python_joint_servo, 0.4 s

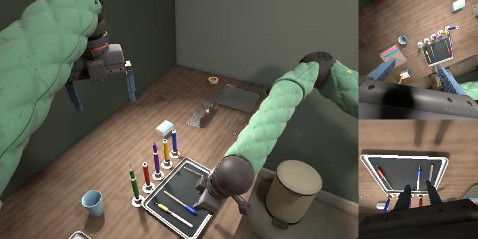R joints 102 -9 -92 116 -106 83 78, 419 362 99, 35 23 -91, -74 66 -12, 38. L joints 7 119 15 107 124 -100 23, 542 560 426, 0 0 -100, 0 -100 0, 110. Torso joints 486. Camera 66 532 731, 74 -23 -63, -31 -95 -2
right.servo_j([1.778, -0.159, -1.608, 2.025, -1.858, 1.442, 1.364])
right.gripper.move(0.038)
left.servo_j([0.126, 2.078, 0.258, 1.873, 2.173, -1.753, 0.395])
left.gripper.move(0.110)
torso.move(0.486)

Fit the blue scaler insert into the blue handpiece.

right.servo_j([1.717, -0.176, -1.657, 2.029, -1.996, 1.451, 1.685])
left.servo_j([0.127, 2.078, 0.258, 1.873, 2.172, -1.753, 0.396])
